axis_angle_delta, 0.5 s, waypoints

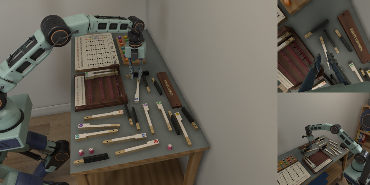R 644 184 96, 0 0 -100, 95 -31 0, 25. Base. Camera 458 -790 839, 15 74 -66, 98 -21 -1

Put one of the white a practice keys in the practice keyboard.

position: 1.1 0.8 -6.3; rotation: 0.03 -0.03 1.00 4.0
base: 0.0 0.0 0.0
